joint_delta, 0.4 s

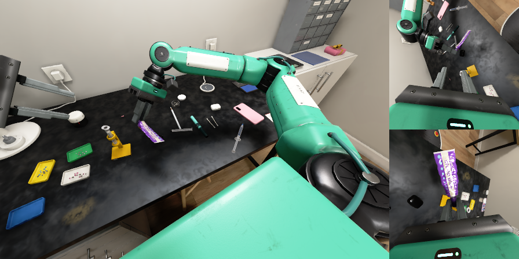R joints 87 43 -78 106 124 -71 39, 508 -57 174, -26 64 -72, -26 67 69, 12. L joints 112 51 -83 123 111 -60 -69, 477 75 310, 23 -64 -73, -50 57 -65, 38. Torso joints 465. Base. Camera 122 -40 504, 57 -34 -75, -51 -86 0

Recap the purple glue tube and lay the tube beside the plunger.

R478493520497434443158490 L494521461522457560642500 T502 B500500500
